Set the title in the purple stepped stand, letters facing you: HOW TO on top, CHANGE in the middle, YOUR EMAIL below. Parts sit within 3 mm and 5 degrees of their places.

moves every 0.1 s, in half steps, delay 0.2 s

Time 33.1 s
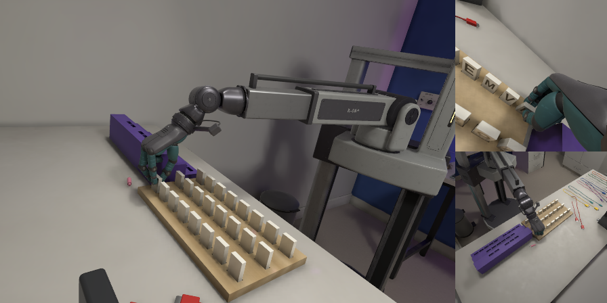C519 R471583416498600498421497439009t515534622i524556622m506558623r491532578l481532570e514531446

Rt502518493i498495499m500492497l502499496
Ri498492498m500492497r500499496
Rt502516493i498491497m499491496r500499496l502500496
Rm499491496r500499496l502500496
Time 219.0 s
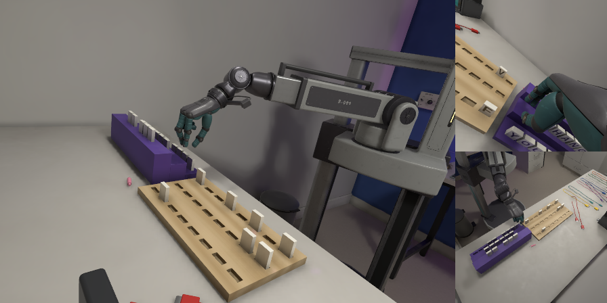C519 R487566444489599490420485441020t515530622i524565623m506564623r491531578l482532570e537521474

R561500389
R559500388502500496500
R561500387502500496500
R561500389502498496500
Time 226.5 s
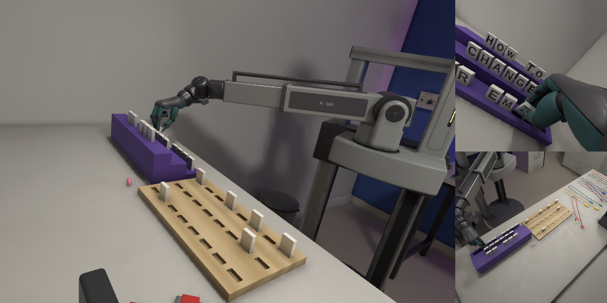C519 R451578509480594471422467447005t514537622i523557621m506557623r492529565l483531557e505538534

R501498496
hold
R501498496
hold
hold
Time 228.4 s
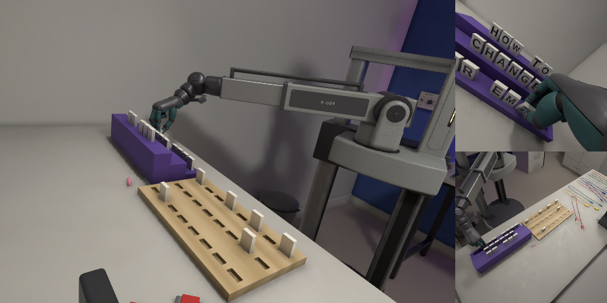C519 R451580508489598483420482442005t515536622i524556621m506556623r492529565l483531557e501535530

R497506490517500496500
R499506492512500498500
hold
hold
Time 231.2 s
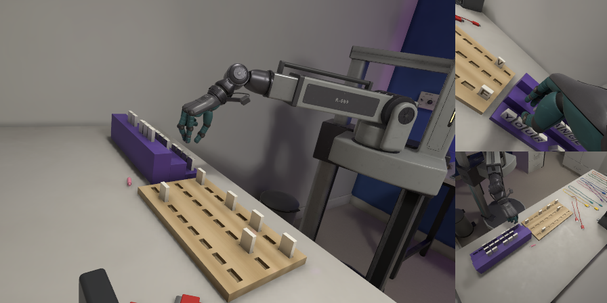C519 R488566454491599494421489440019t515530622i524564623m506564623r492531578l482532570e535520483

R570502396503500494500
R569502398
R572502396501498496500
R571502398501498496500
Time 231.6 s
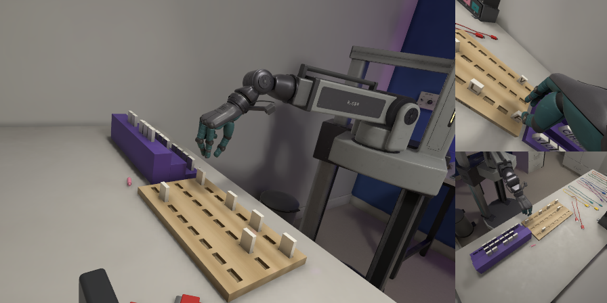C519 R503566431493600496420492440019t515530622i524564623m506564623r492531578l482532570e548520464

R569500398501500496500
R569502398501500496500
R569508400501498496500
R559524413
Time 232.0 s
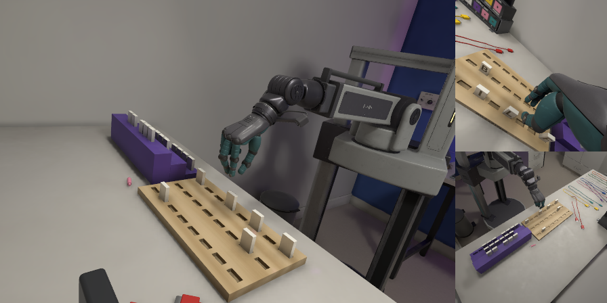C519 R522567406496600497420495440019t515530622i524564623m506564623r492531578l482532570e563519441

R545538431500500498500
R525544461
R510540485
R501522496
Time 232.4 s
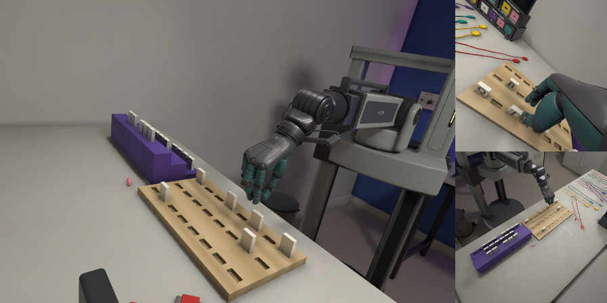C519 R532573391497600498421497439019t515530622i524564623m506564623r492531578l482532570e570522430

hold
R498500500
hold
hold
hold
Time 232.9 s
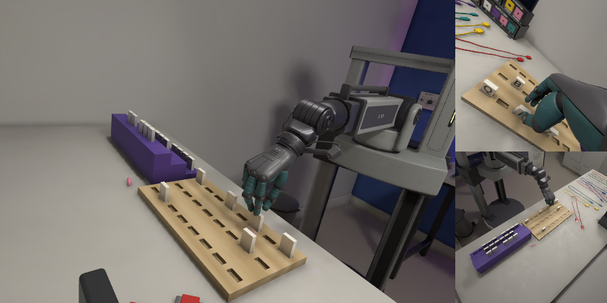C519 R532577391497600498421497439019t515530622i524564623m506564623r492531578l482532570e571527429

R498502502
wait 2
R498502500t500501500i500499500
R498512500t500504500i500495499m500496500
R498522500t500505500i500494499m500495500
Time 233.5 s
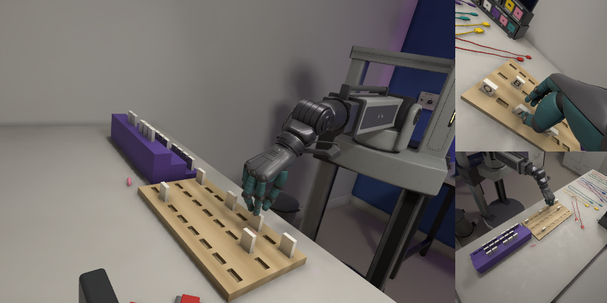C519 R532577391497600498421497439019t515530622i524564623m506564623r492531578l482532570e571527429

R498524500t500505500m500495500
R498522500t500504500m500495500
R498512500t500504500i500496499m500495500
Rt500499500m500499500
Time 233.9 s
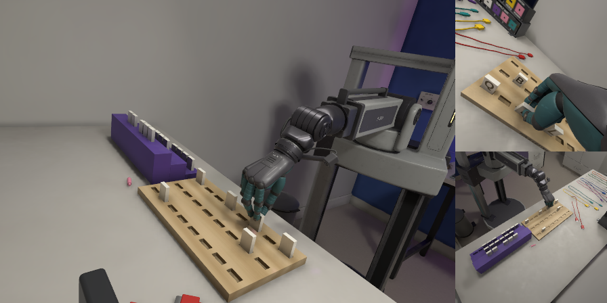C519 R532582391497600498421496439009t515535622i524559622m506559623r492531578l482532570e571531429

Rt500502499i499500500m500498499
Rt501509497i499498500m499496498r500499498l501500499
Rt502517494i499495499m499493497r500499496l501499496
Rt502519492i499491497m499490495l502499496
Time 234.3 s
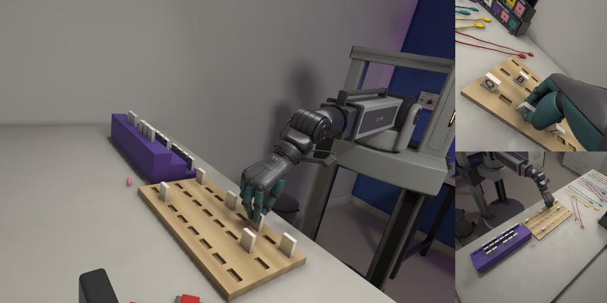C519 R532582391497600498421496439008t515535622i523558622m507557623r492531578l482532570e571531429

Rr500499496l502499496
Ri498491497r500499496l502500496
R498498500t501517493r500499496l501499496
R498480500r500499496l501499496
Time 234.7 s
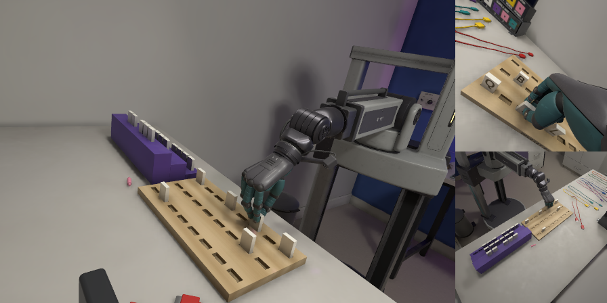C519 R532582391497600498421497439005t516537622i524557622m506557623r492530573l483531564e571531429

R498458502r500499496l500499496
R488436513
R474426531m500491496r500499496l500500498
R452442560498500500500
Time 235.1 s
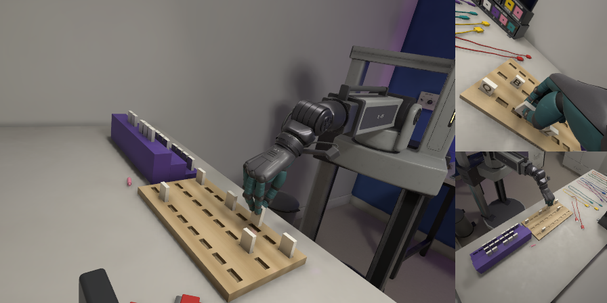C519 R532576392497600498421497439005t515537622i523557622m506557623r492529570l484530560e571527429

R433466584496500501500r500500496l500501498
R425482595496500501500
R425486599496500503500
R427488600495502505500r500500497
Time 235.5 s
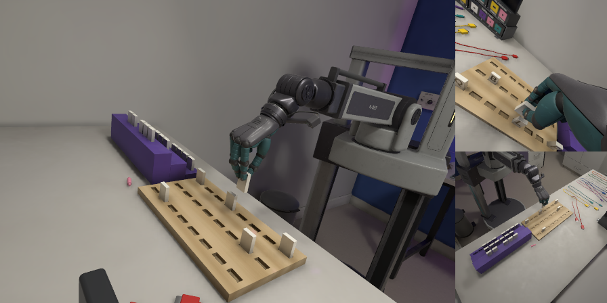C519 R520565406497600495421495439005t515537622i523557622m507557623r492528566l483531557e563518440

R427490602493502505500
R429490602494502503500
R430490604494502503500
R431488602493502505500
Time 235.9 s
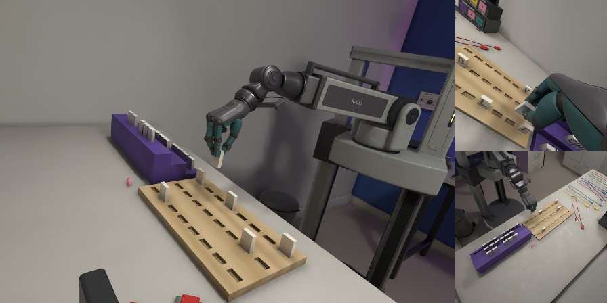C519 R504562429494599490421489440005t515537622i523557622m507557623r492528564l483531556e551517460

R431488600493502505500
R431490600493502505500
R429490602493502505500
R431490600493502505500
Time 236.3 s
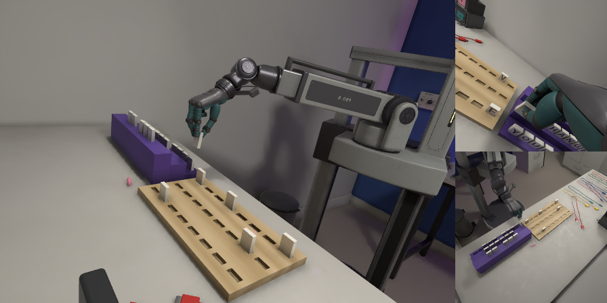C519 R488559452490598484420483442005t515537622i523557622m507557623r492528564l483531556e539516480

R431488600493504505500
R431488602493504505500
R431488602493502505500
R433488600495502505500
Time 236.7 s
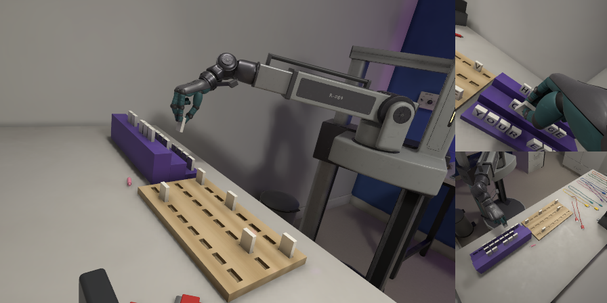C519 R471556478486596478420476445005t515537622i523557622m507557623r492528564l483531556e523516506

R433490600495502505500
R431490602496502503500
R433498598496502503500
R443528583496502503500
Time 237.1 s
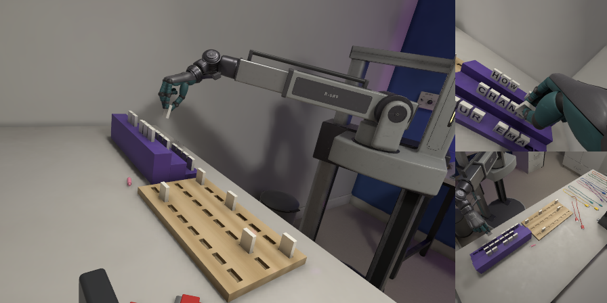C519 R458554498483595474421471447005t515537622i523557622m507557623r492528564l483531556e512516522

R455562565496502503500
R473586535
R493592509
R500576498
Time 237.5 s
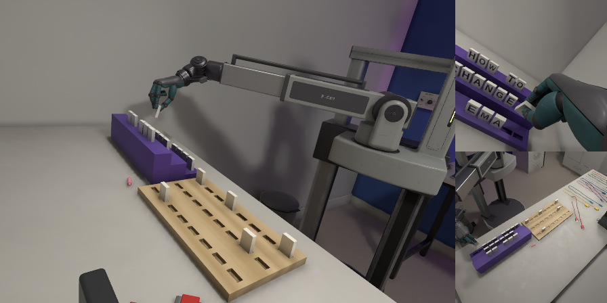C519 R446563515481593470421467449005t515537622i523557622m507557623r492528564l483531556e500522539

R502552496502500500500
R502526496
hold
hold
